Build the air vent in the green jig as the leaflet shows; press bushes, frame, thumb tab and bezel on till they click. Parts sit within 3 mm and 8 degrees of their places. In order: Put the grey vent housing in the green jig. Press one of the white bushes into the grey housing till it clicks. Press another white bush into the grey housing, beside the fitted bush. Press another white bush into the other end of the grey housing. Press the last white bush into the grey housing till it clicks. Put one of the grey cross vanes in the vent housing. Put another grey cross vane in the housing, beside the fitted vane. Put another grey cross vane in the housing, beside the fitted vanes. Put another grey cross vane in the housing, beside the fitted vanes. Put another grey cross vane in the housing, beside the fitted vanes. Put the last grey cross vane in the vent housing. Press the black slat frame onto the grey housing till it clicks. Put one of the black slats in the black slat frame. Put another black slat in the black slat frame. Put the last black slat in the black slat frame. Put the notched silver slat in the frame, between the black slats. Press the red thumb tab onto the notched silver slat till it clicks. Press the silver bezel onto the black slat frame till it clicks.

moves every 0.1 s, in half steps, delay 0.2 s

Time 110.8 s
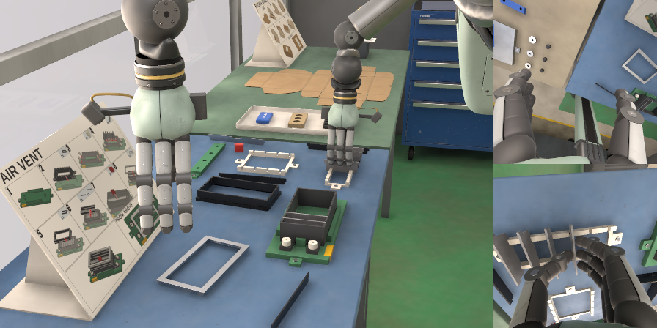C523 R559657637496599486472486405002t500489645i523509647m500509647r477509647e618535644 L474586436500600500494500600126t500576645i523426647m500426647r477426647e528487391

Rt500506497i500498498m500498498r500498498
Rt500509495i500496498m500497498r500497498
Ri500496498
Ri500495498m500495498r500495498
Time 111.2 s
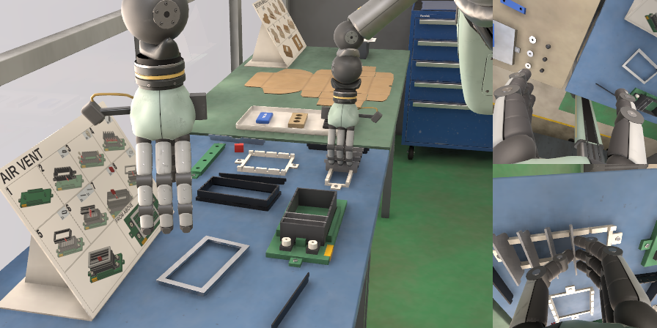C523 R559657637496599486472486405000t500490645i523508647m500508647r477508647e618535644 L474586436500600500494500600126t500576645i523426647m500426647r477426647e528487391

hold
R502490498
R502478498
R498468490
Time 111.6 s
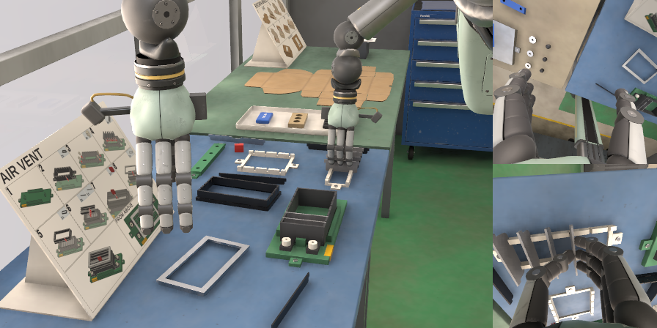C523 R559657637496599486472486405000t500491645i523507647m500508646r477508646e618535644 L474586436500600500494500600126t500576645i523426647m500426647r477426647e528487391

R495464477
R486464454
R477466431
R470470414
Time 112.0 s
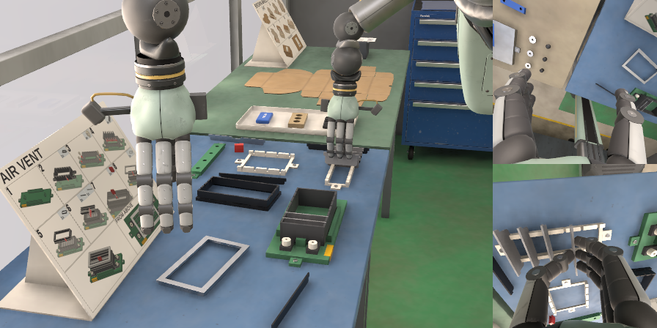C523 R558651634495599486472485405000t500491645i523507647m500508646r477508646e621534644 L474586436500600500494500600126t500576645i523426647m500426647r477426647e528487391

R468474407
R470480406
R470482406
R470484406
